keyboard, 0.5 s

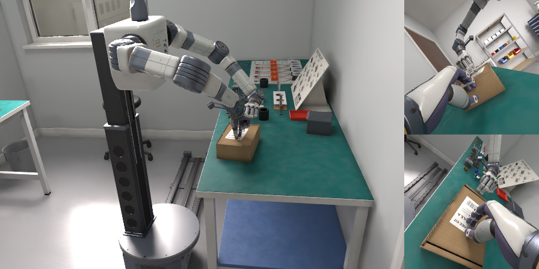R 117 675 1352, 1 100 0, 33 -1 95, 10, tips 15 33 125, 24 59 125, 6 58 125, -10 40 66, -21 39 59. L 171 706 1525, -23 70 -67, 22 71 67, 15, tips 15 -32 124, 23 -62 125, 7 -62 126, -10 -40 66, -21 -39 59. Base. Camera 764, -2 44 90, 100 6 0

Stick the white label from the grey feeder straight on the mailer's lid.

R> d13 r1 w42 q1 x10 thumb 1 2 -1 L> a1 f4 s4 middle -1 -1 0
